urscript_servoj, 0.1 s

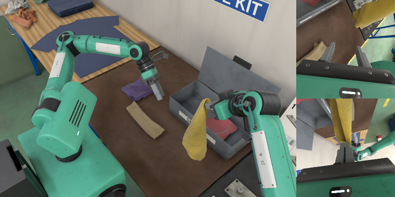R joints 117 58 -81 106 -43 73 -27, 496 -164 402, 7 74 -67, -100 10 0, 2. L joints 109 51 -90 115 127 -60 19, 493 83 261, -1 -68 -73, -66 -54 51, 54. Torso joints 510. Base. Camera -7 -480 1012, 43 55 -71, 78 -63 -2
servoj([2.0417, 1.0113, -1.4116, 1.8557, -0.7533, 1.2696, -0.4781]) # right
rq_move(250) # right
servoj([1.9028, 0.8935, -1.5705, 2.0126, 2.2172, -1.0417, 0.3371]) # left
rq_move(129) # left
set_torso([0.510])
set_base([0.000, 0.000, 0.0000])

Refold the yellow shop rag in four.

servoj([2.0531, 1.0017, -1.4106, 1.8448, -0.7523, 1.2954, -0.4775]) # right
rq_move(255) # right
servoj([1.8553, 0.9088, -1.5618, 2.0266, 2.2166, -0.9886, 0.1644]) # left
rq_move(122) # left
set_base([0.000, 0.000, 0.0002])
